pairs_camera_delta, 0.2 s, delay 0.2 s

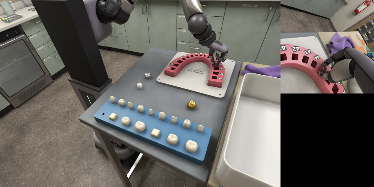R 333 -137 719, 13 73 67, 98 2 -21, 0, tips 12 30 104, 16 47 105, 5 37 59, -8 34 53. Base. Camera 477, -13 -73 -67

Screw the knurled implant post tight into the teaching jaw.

position x=-2 y=-1 z=+2 rotation rx=+2.5 ry=+14.9 rz=+13.9 thumb thumb_x=+5 thumb_y=+21 thumb_z=-9 index index_x=+2 index_y=-20 index_z=-9 middle middle_x=+0 middle_y=+0 middle_z=-4 ring ring_x=+0 ring_y=+0 ring_z=-2 | base forward=+0 left=+0 turn_left=+0.0
